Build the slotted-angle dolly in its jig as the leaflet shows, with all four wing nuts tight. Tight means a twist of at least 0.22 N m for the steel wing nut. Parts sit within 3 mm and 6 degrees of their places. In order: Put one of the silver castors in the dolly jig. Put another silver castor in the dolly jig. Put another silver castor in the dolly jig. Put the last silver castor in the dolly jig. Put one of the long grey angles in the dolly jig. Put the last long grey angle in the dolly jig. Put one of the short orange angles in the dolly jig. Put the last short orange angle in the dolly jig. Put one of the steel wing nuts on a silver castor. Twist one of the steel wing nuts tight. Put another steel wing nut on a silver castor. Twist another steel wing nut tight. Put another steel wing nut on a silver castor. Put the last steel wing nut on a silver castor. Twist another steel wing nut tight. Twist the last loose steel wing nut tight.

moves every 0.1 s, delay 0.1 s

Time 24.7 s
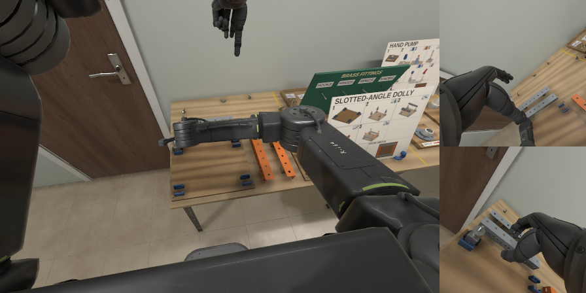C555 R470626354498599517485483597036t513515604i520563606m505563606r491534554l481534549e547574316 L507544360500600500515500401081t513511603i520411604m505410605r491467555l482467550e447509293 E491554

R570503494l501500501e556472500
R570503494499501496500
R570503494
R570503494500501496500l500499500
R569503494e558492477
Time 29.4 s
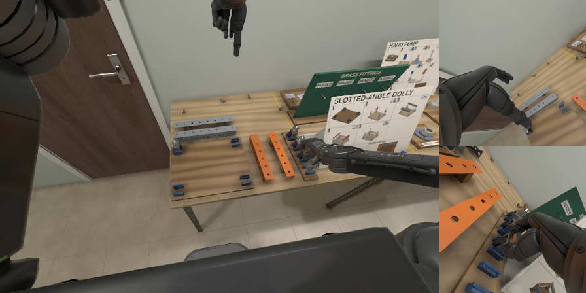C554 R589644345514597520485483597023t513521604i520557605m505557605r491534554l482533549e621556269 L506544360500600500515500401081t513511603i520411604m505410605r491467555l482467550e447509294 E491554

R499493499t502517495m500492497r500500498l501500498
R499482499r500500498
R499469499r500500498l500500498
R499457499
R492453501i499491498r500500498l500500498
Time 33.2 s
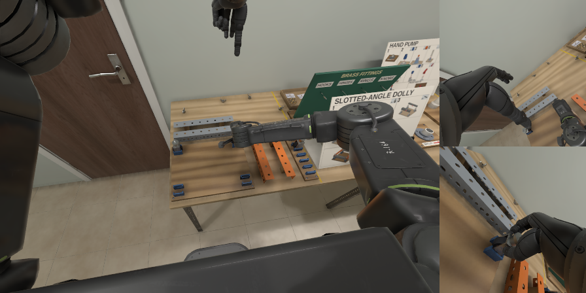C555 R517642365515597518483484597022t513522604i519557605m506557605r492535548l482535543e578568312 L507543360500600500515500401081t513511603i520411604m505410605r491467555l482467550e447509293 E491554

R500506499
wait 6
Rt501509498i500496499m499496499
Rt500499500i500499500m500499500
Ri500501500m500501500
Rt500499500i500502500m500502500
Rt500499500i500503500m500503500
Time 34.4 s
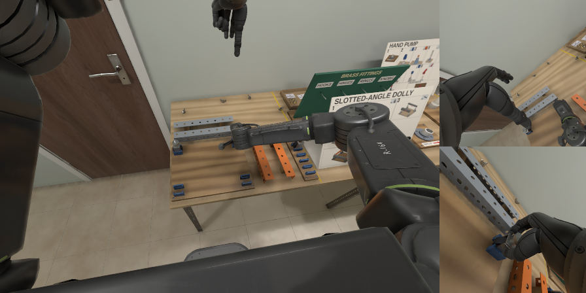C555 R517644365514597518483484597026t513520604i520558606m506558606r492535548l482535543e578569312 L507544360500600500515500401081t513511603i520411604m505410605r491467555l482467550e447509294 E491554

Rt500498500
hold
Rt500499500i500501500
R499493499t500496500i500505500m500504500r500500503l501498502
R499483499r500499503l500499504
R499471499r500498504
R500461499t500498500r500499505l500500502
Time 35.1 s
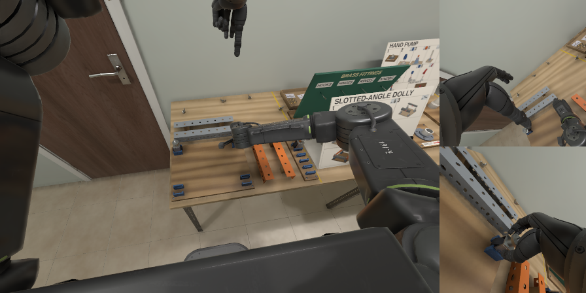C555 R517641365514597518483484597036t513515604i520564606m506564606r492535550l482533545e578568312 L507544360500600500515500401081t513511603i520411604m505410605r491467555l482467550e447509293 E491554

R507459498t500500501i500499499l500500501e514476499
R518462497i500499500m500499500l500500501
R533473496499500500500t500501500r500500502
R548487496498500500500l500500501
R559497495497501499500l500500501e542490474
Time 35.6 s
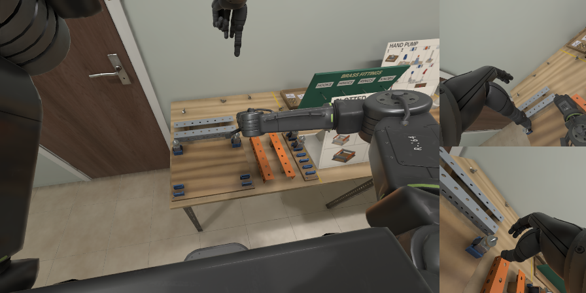C555 R524627365514597518483484597036t513515605i520564606m506564606r492534555l482533547e586559310 L507544360500600500515500401081t513511603i520411604m505410605r491467555l482467550e447509294 E491554

R564502495497501499500l501499502e542492470
R565503494e540493467
R565504494498500499500e538493465
R565504494498500499500l500500501e535492464
R566504494497500499500
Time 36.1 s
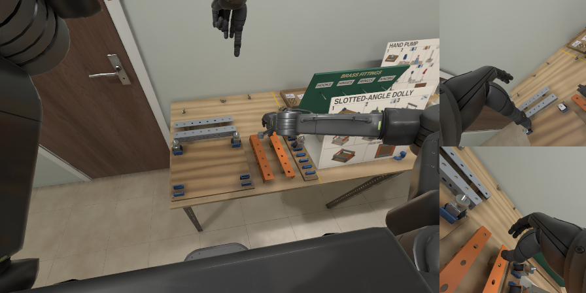C555 R551628363515598514484488598036t513515604i520564606m506563606r492534556l482532549e604555297 L506544360500600500515500401081t513511603i520411604m505410605r491467555l482467550e447509294 E491554

R565503495
R563503495498501500500
R557503495498501500500
R549502495
R537501496498500499500
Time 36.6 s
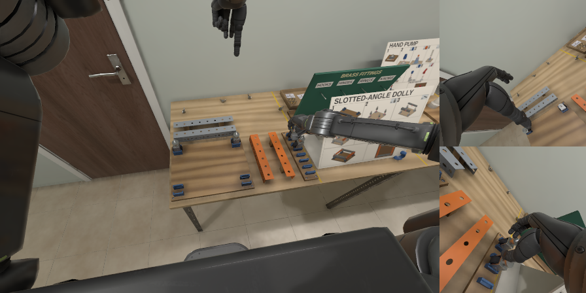C554 R578630361515598511484492598036t513515604i520564606m506563606r492534556l482533550e616553282 L506544360500600500515500401081t513511603i520411604m505410605r491467555l482467550e447509294 E491554

R525500497499500499500
R515500498
hold
hold
hold
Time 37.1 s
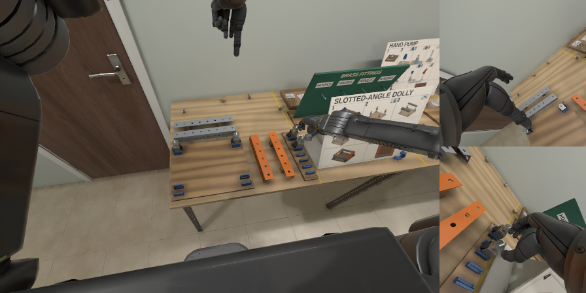C554 R587630360516598510484493598036t513515604i520564606m506563606r492534556l482533550e619553276 L506544360500600500515500401081t513511603i520411604m505410605r491467555l482467550e447509294 E491554

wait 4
R499509499t500499500i500501500m500501500
R499518499
R499527499
R499529498t500503500i500496500m500496500
R499527498t500509500i500490500m500494500e492509513
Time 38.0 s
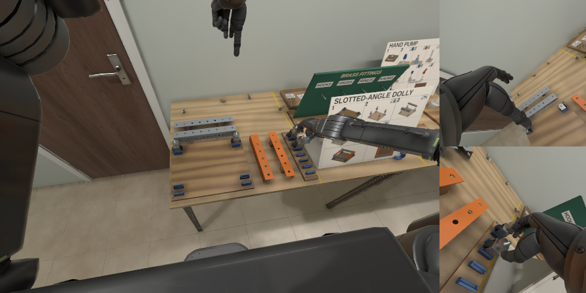C554 R587635360516598510484493598037t513515604i520565606m506564606r492534556l482533550e618554278 L506544360500600500515500401081t513511603i520411604m505410605r491467555l482467550e447509294 E491554

R499522498t500510500i500494500e493508511
R499514499t500504500i500493500m500494500e495503508
Rt500500499i500497499m500499499
Rt501506498i500494498m500496498r500500499l500500499
Rt502514496i499492497m499494497r500500497l501500498
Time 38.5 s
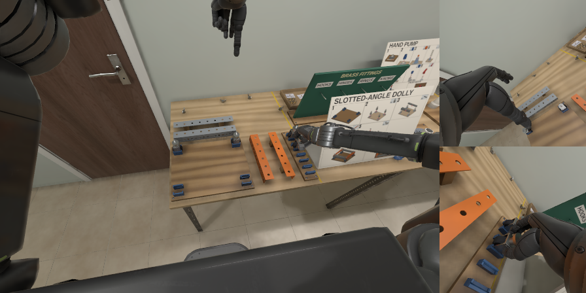C554 R587644360516598510484493598025t512520605i520557606m506558606r492534556l482533550e615557282 L506544360500600500515500401081t513511603i520411604m505410605r491467555l482467550e447509294 E491554

R499499498500501500500t502519495i499491498m499492498
Rt502518495m499493498l501500498
Ri499491498r500500498l501500498
R499499499t502516495r500500498
R499493499r500500498l500500498
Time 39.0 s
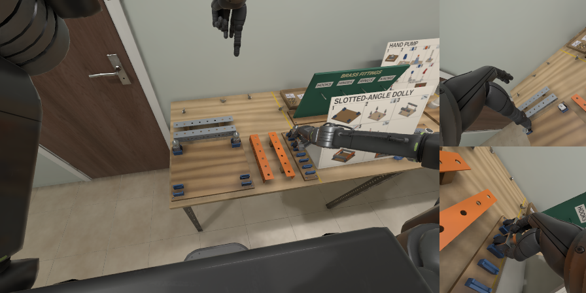C554 R587644360516598510485493599022t513522604i520556605m505557605r492534553l483533547e615557282 L506544360500600500515500401081t513511603i520411604m505410605r491467555l482467550e447509294 E491554

R499482499r500500498l500500498
R499467499
R499454499r500500498l500500498
R490451495
R478456490
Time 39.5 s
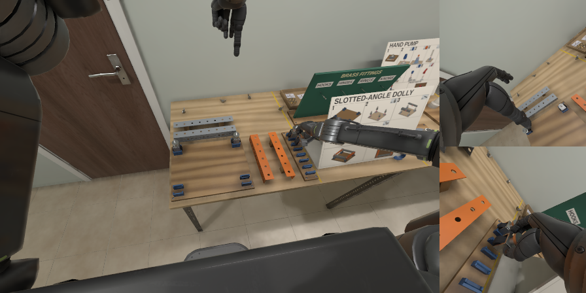C555 R587635360516598510485493599022t513522604i520556605m505557605r492533550l483533545e617554278 L506544360500600500515500401081t513511603i520411604m505410605r491467555l482467550e446509294 E491554

R462469484r499501499l500501499
R448482479
R439493475e490500520
R435498473e485500528
R435500472i498490497r500501499l500501500
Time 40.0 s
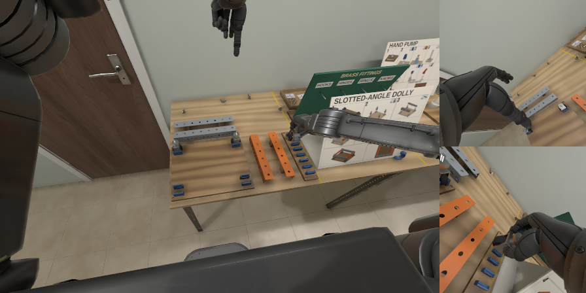C554 R571623354516598510485493599022t513522604i520556605m505557605r491534548l482534543e618552278 L506544360500600500515500401081t513511603i520411604m505410605r491467555l482467550e446509294 E491554

R435500473
R435501473
R434501472
R434500472e460510543
R434500472e451504546
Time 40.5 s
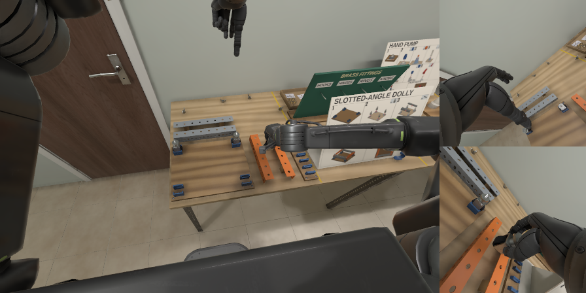C554 R544624343516598510485493599022t513522604i519556605m505557605r491535548l482535543e607554293 L506544360500600500515500401081t513511603i520411604m505410605r491467555l482467550e447509294 E491554

R433500472e435482553
R434500472500499500500e415460554 Le502501501
R436500473e401449547
R437500474e395452533
R437499473e399461519
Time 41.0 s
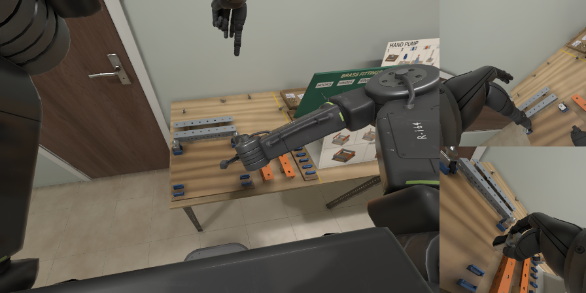C555 R516624331515598510484492598022t513522604i519556605m505557605r491535548l482535543e578546314 L506544360500600500515500401081t513511603i520411604m505410605r491467555l482467550e447508293 E491554

R436499473e402473506
R436499472e408480496
R435500472e416489489
R435500472e426497485
R435500472t501516496r500501499e433503481
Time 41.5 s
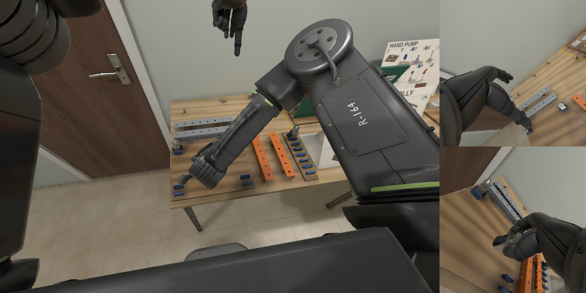C555 R489625321516598510485492599022t513522604i519556605m505557605r491535548l482535543e537534318 L507543360500600500515500401081t513511603i520411604m505410605r491467555l482467550e448508294 E491554

R439502473e442506480
R445505476e449509479
R455511480e460514482
R467521485e471523487
R479527490e481529492
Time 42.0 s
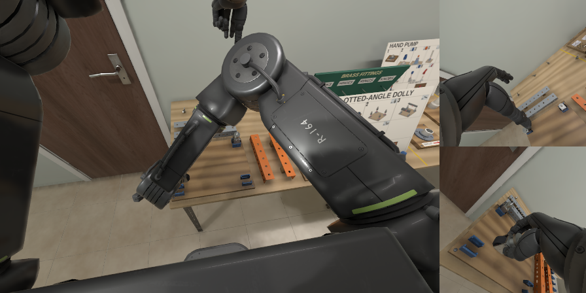C554 R465627311517598510485493599022t512522604i519556605m505557605r492536547l482535543e513537310 L507543360500600500515500401081t513511603i520411604m505410605r491467555l482467550e448508294 E491554

R489529495e490528496
R496523498e496524499
Re499515500
hold
hold
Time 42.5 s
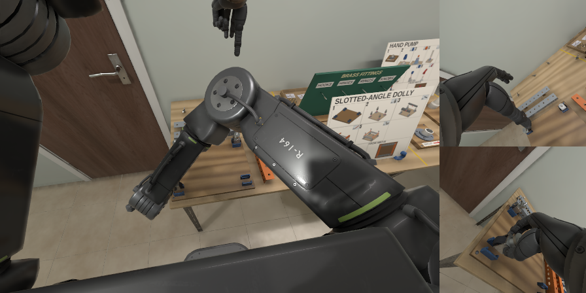C555 R459637308516598510484493599022t512522604i519556605m505557605r492536547l482535543e507547307 L507544360500600500515500401081t513511603i520411604m505410605r491467555l482467550e448508294 E491554

R501500499
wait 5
R501499499
R502500499
hold
hold
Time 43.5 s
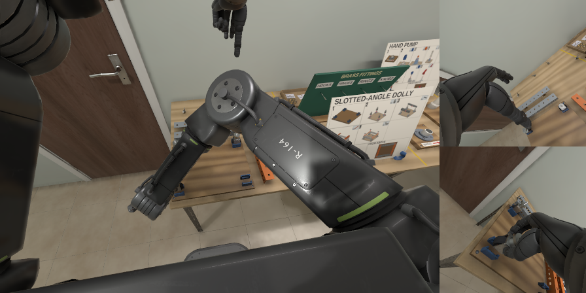C554 R459638308516598510484493598022t512522604i519556605m505557605r492536547l482535543e507548307 L507544360500600500515500401081t513511603i520411604m505410605r491467555l482467550e448509294 E491554

hold
R501502499499500500500
R501504499
R501507499
R500508499e502510501
R500508499e502512501
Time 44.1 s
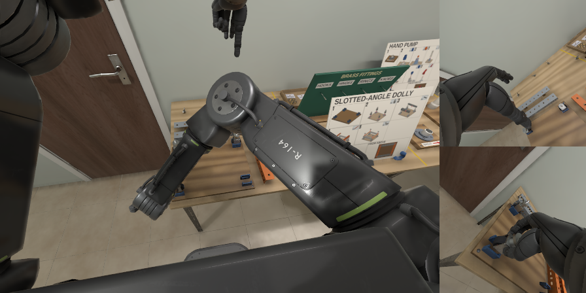C554 R459640308516598509484494599022t512522604i519556605m505557605r492536547l482535543e508549308 L507544360500600500515500401081t513511603i520411604m505410605r491467555l482467550e448509294 E491554

R501509499
R501509499t500517495m501494498
R501509499
R500506499
hold
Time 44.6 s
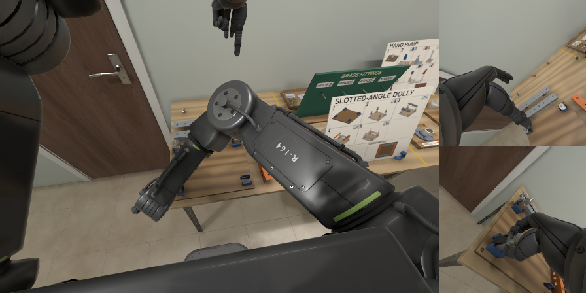C554 R459643308516598509484494599022t512522604i519556605m506557605r492536547l482535543e508553308 L507543360500600500515500401081t513511603i520411604m505410605r491467555l482467550e448508294 E491554

hold
R501500499
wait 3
Rt501508498i500495499m500497499
Rt500499500i500499500m500499500
Ri500501500m500501500
Rt500499500i499502500m500502500
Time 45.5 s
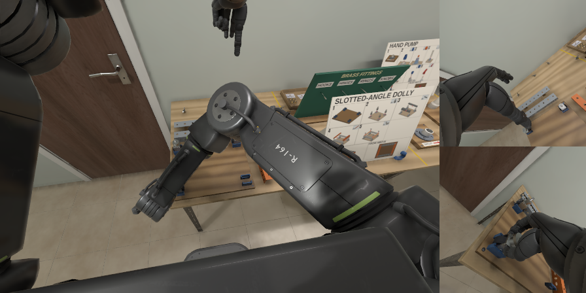C554 R459644308516598509484494599023t512521604i520556605m506557605r492536547l482535543e508554307 L507543360500600500515500401081t513511603i520411604m505410605r491467555l482467550e448508294 E491554

Rt500499500i500502500m500503500
Rt500498500i500502500
hold
Ri500502500r500499501l500500501
R500493499t500495500i500505500m500504500r500498503l500499503
R501482499m499504500r500499505e503485503
R501469499t501496500r500499503l501499505e503472502
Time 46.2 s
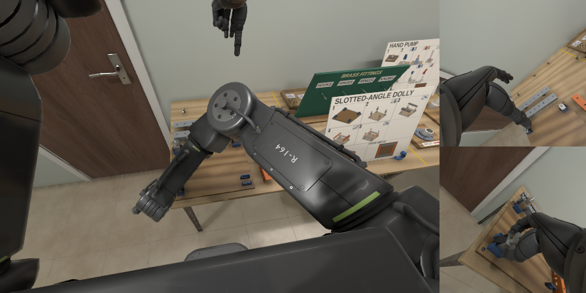C554 R459644308516598509484494599031t512517604i520561606m506561605r492535548l482534544e508554307 L507543360500600500515500401081t513511603i520411604m505410605r491467555l482467550e448508294 E491554

R502459500r500500502e504461502
R509457504t501501500m500499500r500500502l501499503e513460506
R521464510499500500500i500499500m500499500
R536476518r500500502l500500501
R550488526r500500502e553490523
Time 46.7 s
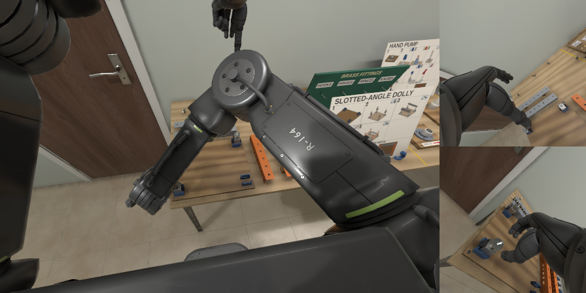C554 R462629310515598509484494599037t513515604i520564606m505564605r492534553l482533549e512540310 L507543360500600500515500401081t513511603i520411604m505410605r491467555l482467550e448509294 E491554

R558497530e562499524
R562501532499500499500r500500502e567501521
R563502532e565495514
R563502532e562490508
R563502532e561488503
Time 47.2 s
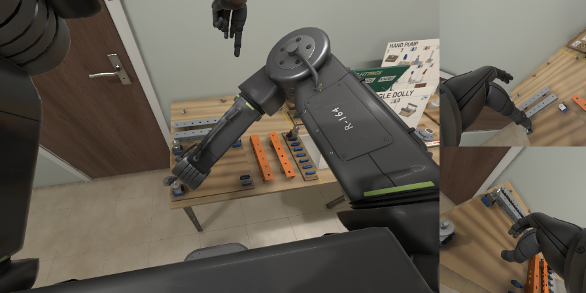C555 R485626322515599507484495599036t513515604i520563606m505563605r492534555l482533550e536537318 L507544360500600500515500401081t513511603i520411604m505410605r491467555l482467550e447509293 E491554

R562502531499501499500e561489499
R562502532e562492495
R562502532e570502490
R562501532499500499500e578513484
R562502531e580522478
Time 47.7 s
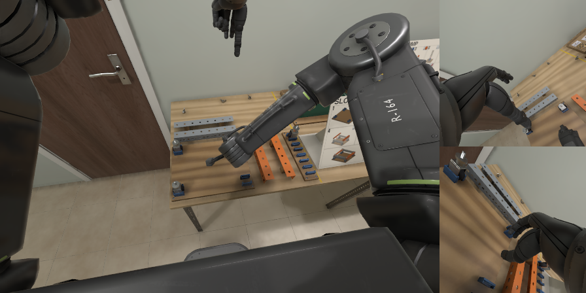C555 R512627336516599506484497599036t513515604i520563606m505563605r492534556l482533550e563533317 L507544360500600500515500401081t513511603i520411604m505410605r491467555l482467550e447508294 E491554

R563502532e578525471
R563502532500500500500e570526466
R563502532e561527463
R562501532e551526463
R562502532500500499500e542523465
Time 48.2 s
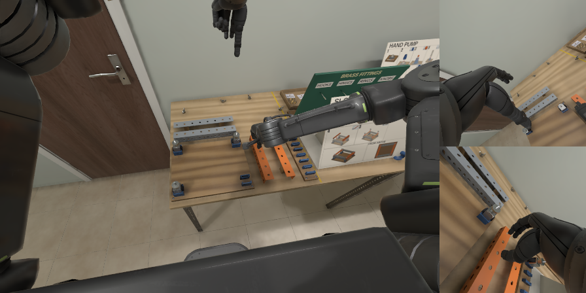C555 R538629350516599504484498599036t513515604i520563606m505563605r492534556l482533550e594543305 L507544360500600500515500401081t513511603i520411604m505410605r491467555l482467550e447509294 E491554

R562501533e532516471
R563501533500500499500e523513475 Le502503501
R562501532
R559501530
R553501528500500500500
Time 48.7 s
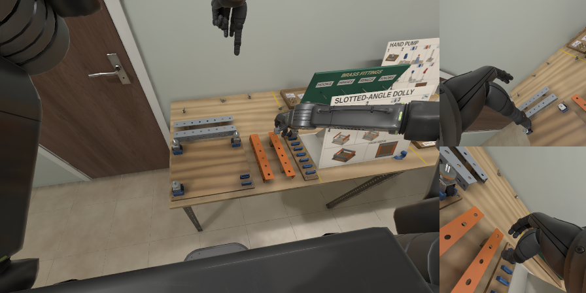C555 R565629364517599503484499599036t513515604i520563606m505563605r492534556l482533550e608549293 L506543360500600500515500401081t513511603i520411604m505410605r491467555l482467550e447508294 E491554

R543500522
R531499516
R521499510
R514499507
R508499504
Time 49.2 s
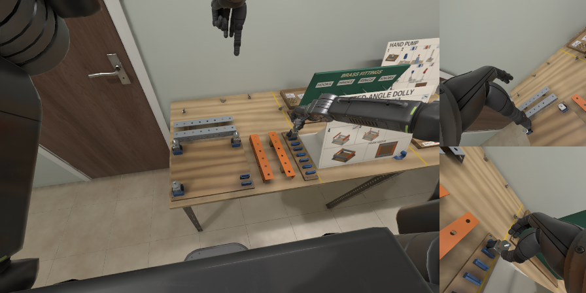C555 R583630374517599503484500599036t513515604i520563606m505563605r492534556l482533550e610550291 L506543360500600500515500401081t513511603i520411604m505410605r491467555l482467550e447509294 E491554

R504499502
hold
hold
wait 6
R498498498
hold
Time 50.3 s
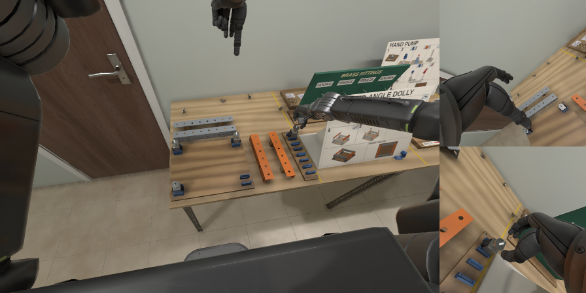C555 R585630375517599503484500599036t513515604i520563606m505563605r492534556l482533550e610550291 L506543360500600500515500401081t513511603i520411604m505410605r491467555l482467550e447509294 E491554

hold
hold
R498508498t500499500i500501500m500501500
R498518498500501499500
R498527498
R498529499t500503500i500496500m500497500
